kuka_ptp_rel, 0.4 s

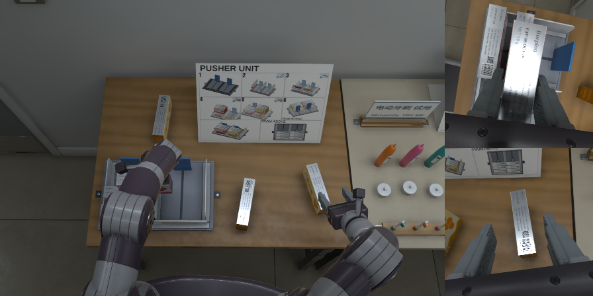R joints 44 -5 71 97 104 43 22, 408 -317 1005, 72 22 -65, 29 -96 -1, 62. L joints -8 -2 62 79 148 -50 124, 407 233 1031, -2 41 -91, 100 6 1, 39. Torso joints 789. Base. Camera 21 -22 2254, 38 2 -92, 7 -100 0

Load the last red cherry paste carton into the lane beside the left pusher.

R: PTP_REL {A1 0.03, A2 -0.02, A3 -0.03, A4 0.06, A5 -0.02, A6 0.02, A7 0.00}
L: PTP_REL {A1 -0.09, A2 3.71, A3 2.29, A4 -1.82, A5 -2.23, A6 3.34, A7 2.82}
L: GRIP(34.5)
